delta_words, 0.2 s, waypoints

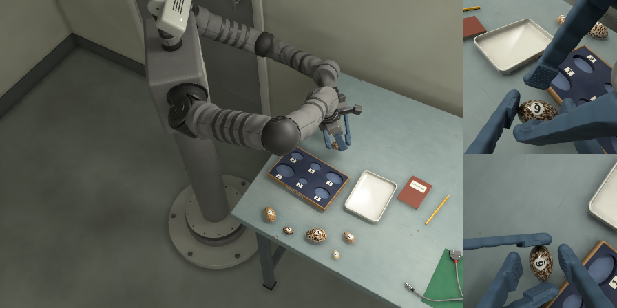R 227 1440 999, 30 95 5, 16 0 -99, 47. L 221 1460 999, 11 62 -78, -99 0 -14, 52. Camera 1540, -9 83 56, 99 11 0

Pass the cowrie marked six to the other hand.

R right 2 down 17 away 1 tipaway 0 L up 1 near 1 close 4
